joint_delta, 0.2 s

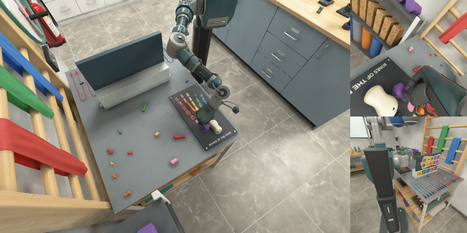R joints 89 24 -106 64 60 -84 107, 693 -198 849, 0 -1 -100, 48 -88 1, 0, tips 14 35 124, 16 53 126, 7 43 69, -10 41 61, -21 40 55. Torso joints 636. Base. Camera 1076 -413 1692, -48 7 -88, 18 98 -2

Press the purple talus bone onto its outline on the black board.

R511502505505507475492500t502506498i501494498m500500500r500501499l500500500 T499 B500500501
